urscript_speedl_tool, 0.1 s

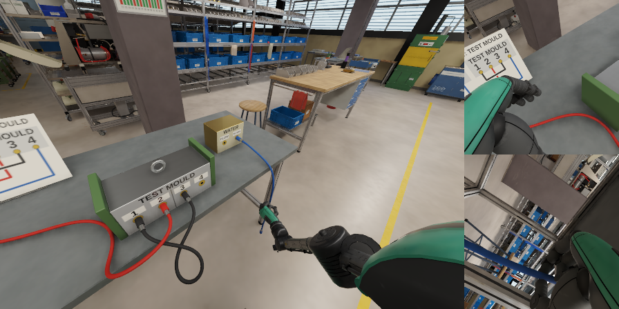R 236 724 496, 42 12 90, -91 0 42, 0, tips 17 36 105, 19 52 107, 6 45 63, -10 43 56, -22 42 51. L -455 197 98, 35 92 17, 43 0 -90, 96, tips 15 12 123, 21 -106 124, 4 -106 126, -13 -106 122, -28 -105 102. Base. Camera 1314, 3 62 78, 100 -4 0

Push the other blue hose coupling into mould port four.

speedl(in_tool([0.000, 0.000, 0.000, 0.00, 0.00, 0.00]), a=5) # right
rq_move(255) # right
set_thumb([0.000, 0.000, 0.000]) # right
set_index([0.000, 0.000, 0.000]) # right
set_middle([0.000, 0.000, 0.000]) # right
set_ring([0.000, 0.000, 0.000]) # right
set_little([0.000, 0.000, 0.000]) # right
speedl(in_tool([0.000, 0.000, 0.000, 0.00, 0.00, 0.00]), a=5) # left
rq_move(0) # left
set_thumb([0.000, 0.000, 0.000]) # left
set_index([0.000, 0.000, 0.000]) # left
set_middle([0.000, 0.000, 0.000]) # left
set_ring([0.000, 0.000, 0.000]) # left
set_little([0.000, 0.000, 0.000]) # left
set_base([0.000, 0.000, 0.00])
